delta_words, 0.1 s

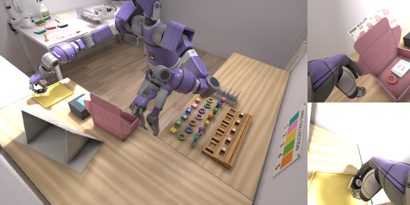R -648 785 867, -2 100 0, -91 -2 -41, 29, tips 15 25 124, 24 69 125, 6 69 125, -10 42 57. L -12 643 601, -4 100 -3, 69 5 72, 31, tips 15 -24 124, 24 -70 125, 7 -70 125, -10 -40 66. Base. Camera 838, 6 69 72, 100 -9 0

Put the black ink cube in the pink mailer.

R right 11 up 45 near 4 ccw 4 close 15t502515496i499492498m500493498r500500500 L right 0 open 1t501501499i500500500m501500500r500500500 B500500500
